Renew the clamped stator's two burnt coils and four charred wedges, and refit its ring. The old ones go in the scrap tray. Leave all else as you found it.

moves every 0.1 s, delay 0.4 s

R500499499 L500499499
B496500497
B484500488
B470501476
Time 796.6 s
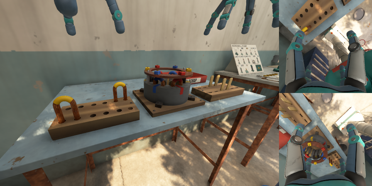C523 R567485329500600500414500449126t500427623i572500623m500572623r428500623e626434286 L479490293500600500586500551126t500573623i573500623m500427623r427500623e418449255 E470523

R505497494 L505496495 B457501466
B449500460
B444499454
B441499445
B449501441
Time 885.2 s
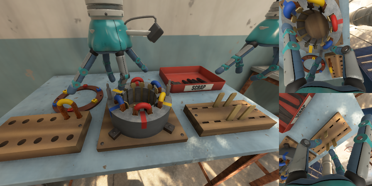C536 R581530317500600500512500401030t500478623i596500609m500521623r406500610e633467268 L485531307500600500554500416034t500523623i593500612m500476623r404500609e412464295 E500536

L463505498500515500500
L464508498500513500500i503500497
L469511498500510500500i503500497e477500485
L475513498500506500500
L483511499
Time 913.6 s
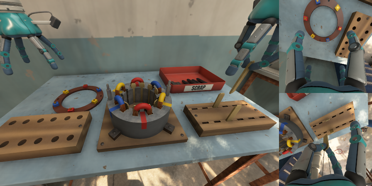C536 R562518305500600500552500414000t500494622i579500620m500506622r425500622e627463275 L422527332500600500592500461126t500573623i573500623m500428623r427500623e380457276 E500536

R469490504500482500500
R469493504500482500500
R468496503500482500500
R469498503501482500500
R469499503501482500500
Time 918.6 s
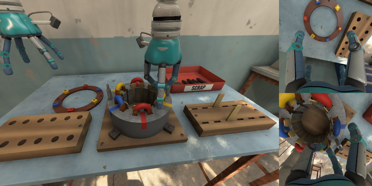C536 R518537312502600499599498483003t500493622i575500622m500509623r425500621e586476295 L422527332500600500592500461126t500573623i573500623m500428623r427500623e380457276 E500536

R484499503500499501500t500472500i511500493m500528500r490500493
R493500501t500481500i507500495
Ri504500497r496500496
Rm500505500
Rr498500498
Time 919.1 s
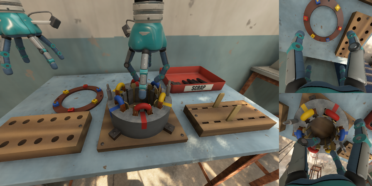C536 R507532314501600500599499485058t500464623i590500613m500535623r410500614e576474297 L422527332500600500592500461126t500573623i573500623m500428623r427500623e380457276 E500536

hold
Rr499500500
R500499499
R500502499
R500506499500500501500
R500511499
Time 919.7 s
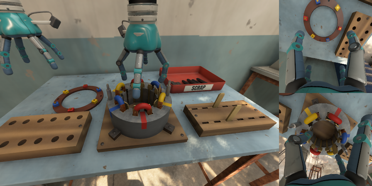C536 R506532315500600500599500485088t500450623i596500609m500551623r404500608e575475297 L422527332500600500592500461126t500573623i573500623m500428623r427500623e380457276 E500536

R500514499
R500519499
R500520499m500498501
R500520498
R500517498
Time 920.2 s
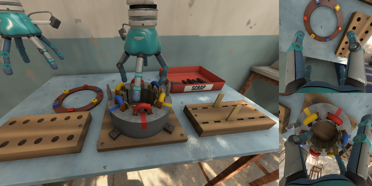C536 R506535315500600500599500485089t500450623i596500609m500552622r404500609e575477297 L422527332500600500592500461126t500573623i573500623m500428623r427500623e380457276 E500536

R500513499m500497502
R501509499
hold
Rm500495503
hold
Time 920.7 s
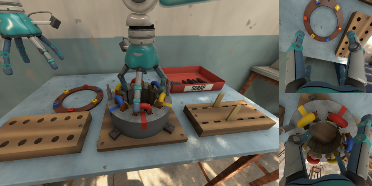C536 R506543315501600500599499485090t500450623i596500609m500553622r404500609e574480296 L422527332500600500592500461126t500573623i573500623m500428623r427500623e380457276 E500536

hold
R501503498t500507500m500489501
R501495498t500511500m500486501
R501483498500501503500
R503471499501502502500t500508500m500488500
R508469497501505501500t500511500m500488500
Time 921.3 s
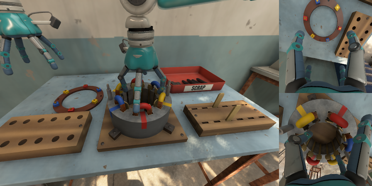C536 R506543315503600500599497485089t500450623i596500609m500552623r404500609e573480297 L422527332500600500592500461126t500573623i573500623m500428623r427500623e380457276 E500536

R514473497500509501500t500512500m500488500
R521484496500513501500t500512500m500487500
R526494495500516500500t500513500m500488500
R529499494500518500500t500506498m500491497
R529500494500518500500t500519491i498500502m500474486r502500502
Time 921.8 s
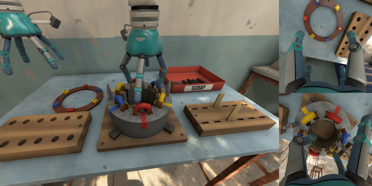C536 R509532314500600501598500479055t500465623i596500609m500534623r404500609e579474297 L422527332500600500592500461126t500573623i573500623m500428623r427500623e380457276 E500536

R529501494500518500500t500505498i500500499m500493497r500500499
R530502494500518500500t500515493i498500501m500480489r502500501
R530501494500518500500t500493505i501500499m500511507r499500499
R530501494500518500500t500502500i501500499m500496500r499500499
R529501494500518500500t500491505i503500497m500514507r497500497
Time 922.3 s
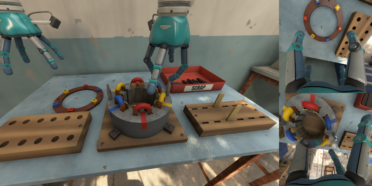C536 R523530311500600500587500450013t500485619i595500609m500512618r405500609e594473294 L422527332500600500592500461126t500573623i573500623m500428623r427500623e380457276 E500536

R529501494500519500500i503500497m500509504r497500497
R529501494500518500500t500494503e527495486
R530501493499518500500
R530501493499518500500
R529501494500518500500
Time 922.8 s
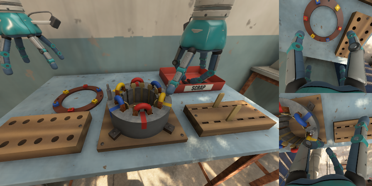C536 R539531308500600501564501423015t500484621i593500612m500512620r407500612e610474287 L422527332500600500592500461126t500573623i573500623m500428623r427500623e380457276 E500536

R529501495500518500500
R530502494500518500500
R530508494500515500500
R529514494500512500500
R525519495500508500500
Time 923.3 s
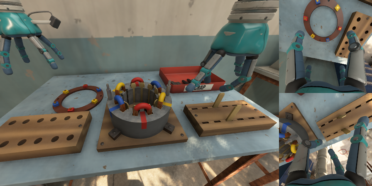C536 R555532305500600500534500406026t500480623i592500612m500519623r408500612e623472278 L422527332500600500592500461126t500573623i573500623m500428623r427500623e380457276 E500536

R520520496500504500500
R512517496
R507511498
R503505499
hold
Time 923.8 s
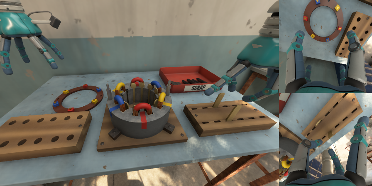C536 R570539302499600500512500401026t500480623i592500612m500519623r408500612e633473268 L422527332500600500592500461126t500573623i573500623m500428623r427500623e380457276 E500536

hold
hold
R499504500t500506500m500495500
R499509500
R499511499t500506500m500495500
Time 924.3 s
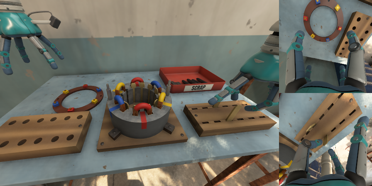C536 R573544302500600500512500401026t500480623i592500612m500519623r408500612e634475267 L422527332500600500592500461126t500573623i573500623m500428623r427500623e380457276 E500536

R500508499t500506500m500494500
R500504499t500506500m500495500
Rt500506500m500494500
Rt500506500m500494500
Rt500506500m500494500
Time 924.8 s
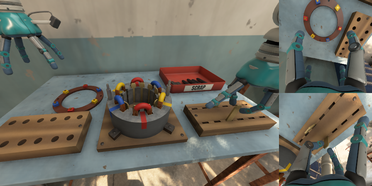C536 R573548302500600500512500401014t500487624i592500612m500514623r408500612e633477267 L422527332500600500592500461126t500573623i573500623m500428623r427500623e380457276 E500536

Rm500494499
Rt500504497m500494496
Rt500510493i502500498m500484490r498500499
Rt500516488i499500501m500477483r501500501
Rt500517488i496500503m500476482r504500503
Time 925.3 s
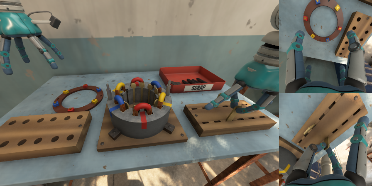C536 R573549302500600500512500401001t500494624i592500612m500509625r408500612e633478267 L422527332500600500592500461126t500573623i573500623m500428623r427500623e380457276 E500536

Rt500516489i496500503r506500504
R500497499i496500503m500476483r506500504
R500494500i495500503r506500504
R500486500r506500504
R500476499
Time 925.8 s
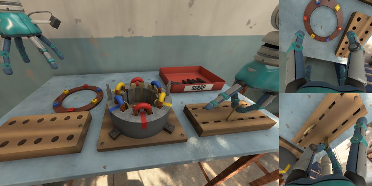C536 R573549302500600500512500401000t500496623i589500615m500507623r411500614e633478267 L422527332500600500592500461126t500573623i573500623m500428623r427500623e380457276 E500536

R499467499i496500502r505500503
R498459500500499500500i495500503e500476501
R492458502500497500500
R482463504500495499500i496500502r502500501
R471472507500492499500
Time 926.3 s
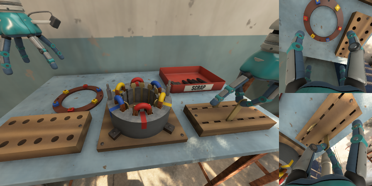C536 R573540302500600500512500401000t500496623i583500618m500507623r418500619e634473267 L422527332500600500592500461126t500573623i573500623m500428623r427500623e380457276 E500536

R460479509500489500500
R454484511500488500500i498500501r501500500
R451486512500487500500
R450487511500486500500i498500501r501500500
R450487511500486500500r503500501
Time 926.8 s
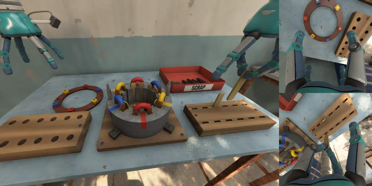C536 R560522305500600500524500403000t500496623i578500621m500507623r421500621e626466276 L422527332500600500592500461126t500573623i573500623m500428623r427500623e380457276 E500536

R450487511501487500500
R451488511501487500500
R450489512500486500500
R450491512500486500500
R450493511501487500500
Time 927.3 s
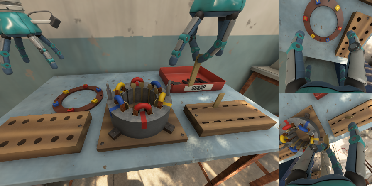C536 R534516312500600500548500412000t500496623i576500622m500507623r424500621e602465291 L422527332500600500592500461126t500573623i573500623m500428623r427500623e380457276 E500536

R450496511501487500500
R454501510500487501500
R461506509500489501500
R472511507501492500500
R482513504501495500500
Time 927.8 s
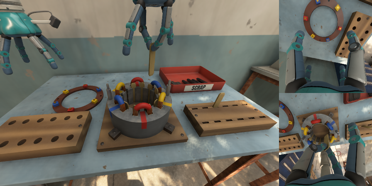C536 R506512320501600500568500427000t500496623i576500622m500507623r425500622e574463297 L422527332500600500592500461126t500573623i573500623m500428623r427500623e380457276 E500536

R491511501
R497508500500499500500
R500504499
hold
hold
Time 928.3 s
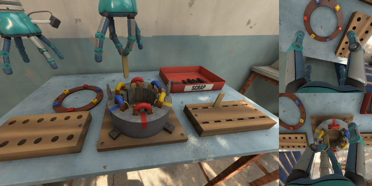C536 R492518323500600500578500437000t500496623i576500622m500507623r425500622e559466296 L422527332500600500592500461126t500573623i573500623m500428623r427500623e380457276 E500536

hold
R500500499500500501500
R499503500500499501500
R499510500500499501500
R499515499
R500515498500499500500
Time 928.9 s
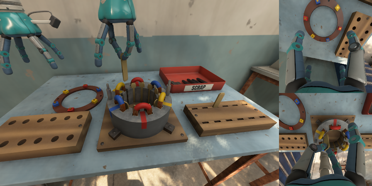C536 R492519324500600500578500437000t500496623i576500622m500507623r425500622e558467296 L422527332500600500592500461126t500573623i573500623m500428623r427500623e380457276 E500536

R500512499
R500509499
R500507499
R500505499
R500503499
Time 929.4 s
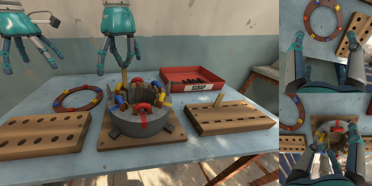C536 R492527324499600500579501439000t500496623i576500622m500507623r425500622e558471296 L422527332500600500592500461126t500573623i573500623m500428623r427500623e380457276 E500536

R500501499
hold
hold
hold
R500500499t500524481i501500499m500466468r498500499
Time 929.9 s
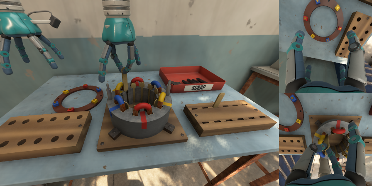C536 R492530324499600500579500439000t500496623i576500622m500507623r425500622e558472296 L422527332500600500592500461126t500573623i573500623m500428623r427500623e380457276 E500536

R500502499t500532467m500458447
R500506499t500533466m500458445r499500500
R500512499
R500517499t500532468i499500500r501500501
R501520499m500458446
R501518499
R500514499
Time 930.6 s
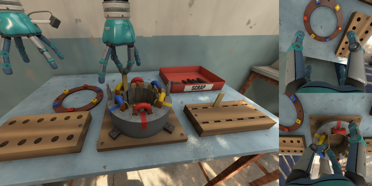C536 R491531324499600500579501439000t500497622i577500621m500507622r423500621e558474296 L422527332500600500592500461126t500573623i573500623m500428623r427500623e380457276 E500536

R500509499
hold
hold
hold
R501501499t500519486m500472477
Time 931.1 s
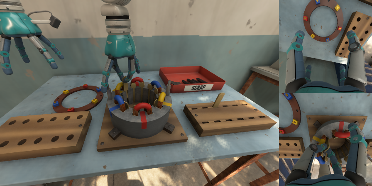C536 R491539324499600500579501439000t500497622i575500621m500507622r424500622e557477295 L422527332500600500592500461126t500573623i573500623m500428623r427500623e380457276 E500536

R501500499t500501500m500499500
R501496499t500499500m500501500
R501491499t500498500m500502500
R505485497t500497499m500503499
R510481493500501500500t500491499i506500497m500507499r494500497
R520485486t500481499i513500493m500516500r488500493
R526491482500501500500t500475500i513500493m500523501r486500491
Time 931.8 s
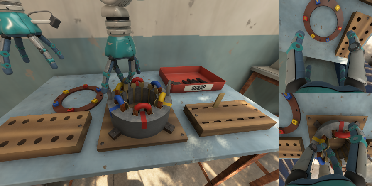C536 R492537324499600500579500439002t500494623i575500621m500509623r424500622e558476295 L422527332500600500592500461126t500573623i573500623m500428623r427500623e380457275 E500536

R523496485t500473501i514500492m500527501r486500491
R514499490t500473501i510500493m500529501r490500492
R506500494m500521500r493500495
Rt500489500i504500497
Rm500506499r498500498
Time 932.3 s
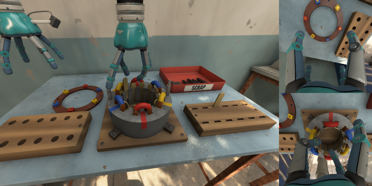C536 R501532317499600500578501438048t500468623i588500614m500529623r411500614e570473297 L422527332500600500592500461126t500573623i573500623m500428623r427500623e380457276 E500536

hold
hold
R500501499
R500503499
R499508499
R499512499
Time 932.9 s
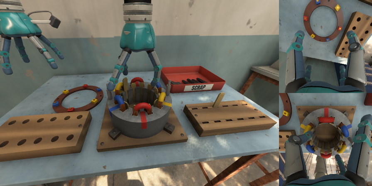C536 R503532316499600500578500438087t500450623i596500609m500550623r405500609e572473297 L422527332500600500592500461126t500573623i573500623m500428623r427500623e380457276 E500536

R500514499
R501518498500501499500
R501519499
R500518499
R500514499
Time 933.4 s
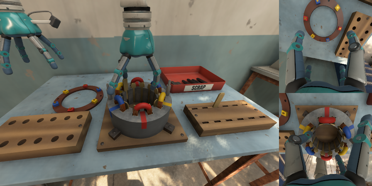C536 R503536316499600500578501438088t500450623i596500609m500551623r404500608e572476297 L422527332500600500592500461126t500573623i573500623m500428623r427500623e380457276 E500536

R500510498
Rt500499501
Rt500498501
hold
R501506499498499498500t500498501
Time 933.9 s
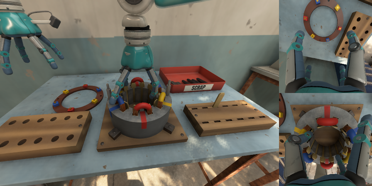C536 R503543316499600501577502437087t500450623i596500609m500551623r404500608e572479297 L422527332500600500592500461126t500573623i573500623m500428623r427500623e380457276 E500536

hold
Rt500497501
R501504498t500502501m500496500
R501499498t500510500m500488500
R501492499t500511500m500488500
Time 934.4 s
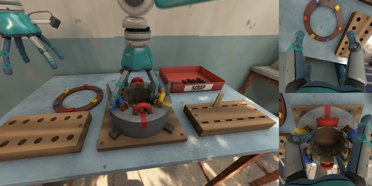C536 R503543317498600502578503437087t500450623i596500609m500551623r404500608e572479297 L422527332500600500592500461126t500573623i573500623m500428623r427500623e380457276 E500536

R503480499499501498500t500499500m500488500
R507469499499502499500t500495500m500488500
R516470499500505500500m500488500
R526476500500510500500m500488500
R537486501500514500500m500488500
R546496500500516500500t500506499m500494498
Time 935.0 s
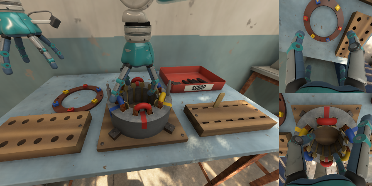C536 R504537316500600500577501436070t500455623i596500609m500538623r404500608e573475297 L422527332500600500592500461126t500573623i573500623m500428623r427500623e380456275 E500536

R551501500500518500500t500523496i498500501m500478489r501500502
R552502501500519500500t500507500i500500499m500496500r499500500
R551503500499519500500t500509500i501500499
R551503500499519500500t500509501
R551503501500518500500
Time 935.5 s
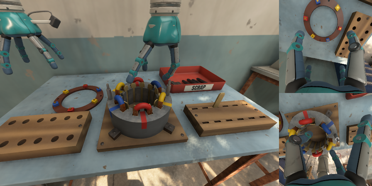C536 R522530316500600501561501420057t500453623i596500609m500523622r404500608e594471294 L422527332500600500592500461126t500573623i573500623m500428623r427500623e380457276 E500536

R551504501500518499500t500511501
R548509500500516499500t500508499m500494498
R544515500500512500500t500518492i496500503m500473484r502500501
R536519500500508500500t500503500i499500500m500501500r500500499
R526521500500505500500t500507498i499500501m500493497r500500499
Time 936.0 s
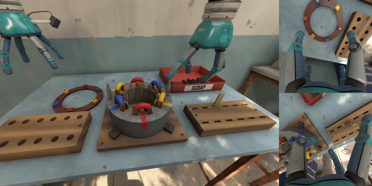C536 R551532317500600500529500404034t500472623i596500608m500519623r404500609e616471283 L422527332500600500592500461126t500573623i573500623m500428623r427500623e380457276 E500536

R515517500t500495504i502500498m500515507r498500498
R508511499r498500498
R503505499i501500499r496500496
Rm500505502
hold
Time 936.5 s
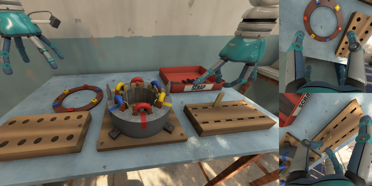C536 R570541317500600500511500401012t500484621i595500609m500510619r408500612e627474275 L422527332500600500592500461126t500573623i573500623m500428623r427500623e380457276 E500536

hold
R500504500500499500500t500505500m500495500
R500510500m500495500
R500511499t500505500m500495500
R500508499t500505500m500495500
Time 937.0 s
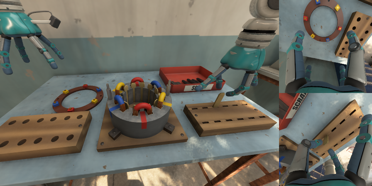C536 R571544317500600500512500401026t500480623i596500608m500519623r408500612e627475274 L422527332500600500592500461126t500573623i573500623m500428623r427500623e380457276 E500536

R500504499t500505500m500495500
Rt500505500m500495500
Rt500505500m500494500
Rt500505500m500494500
Rt500505500m500494500
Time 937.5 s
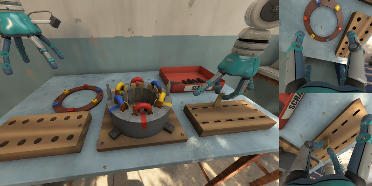C536 R571549317500600500512500401012t500488623i596500608m500513623r408500612e627478275 L422527332500600500592500461126t500573623i573500623m500428623r427500623e380457276 E500536

Rt500505500m500494499
Rt500504498i499500501m500493496
Rt500510493i497500502m500484489r499500499
Rt500515488i495500504m500476481r501500501
Rt500516488i495500504m500476482r504500503
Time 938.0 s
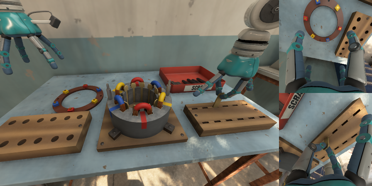C536 R571549317500600500512500401001t500493624i596500608m500508625r408500612e627478275 L422527332500600500592500461126t500573623i573500623m500428623r427500623e380457276 E500536

R500497499t500516489i495500504r504500503
R500494499i495500504m500477484r504500503
R500486499i494500504r505500503
R500476499i494500504
R499466500i494500504
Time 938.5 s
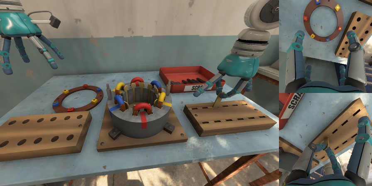C536 R571549317500600500512500401000t500494622i591500612m500506623r411500615e627478275 L422527332500600500592500461126t500573623i573500623m500428623r427500623e380457276 E500536

R498459500500499500500i494500503r504500502
R493459499500496500500i494500503r505500503
R486464499500493500500i494500503r505500503
R477472499500490500500
R468481499500486499500
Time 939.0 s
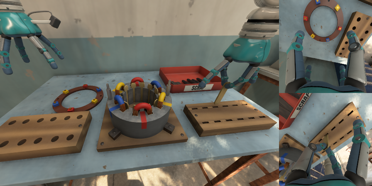C536 R571535317500600500513500401000t500494622i583500618m500506623r417500618e628471274 L422527332500600500592500461126t500573623i573500623m500428623r427500623e380457276 E500536

R463487498500484499500i497500502
R461489498500483500500e472496520
R460489498500482500500e471496519
R459489498500481500500e469496518
R460490498500482500500
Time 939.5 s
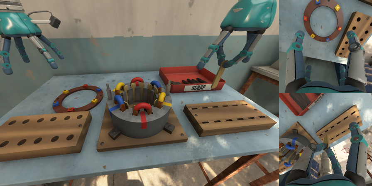C536 R557522317501600500534500406000t500494622i577500621m500506623r422500621e619466281 L422527332500600500592500461126t500573623i573500623m500428623r427500623e380457276 E500536

R460489498500482500500
R460489499500482501500
R460489498500482500500
R460490498500483500500
R460492498500483500500
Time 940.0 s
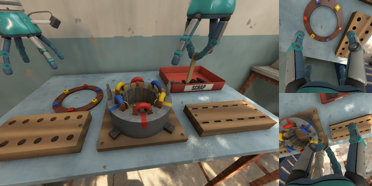C536 R535516317500600500564500423000t500494622i575500622m500506623r422500621e602464291 L422527332500600500592500461126t500573623i573500623m500428623r427500623e380457276 E500536

R460493498500482500500
R461495498500482500500
R461497498500482500500
R460499498501482500500
R463502498501484501500
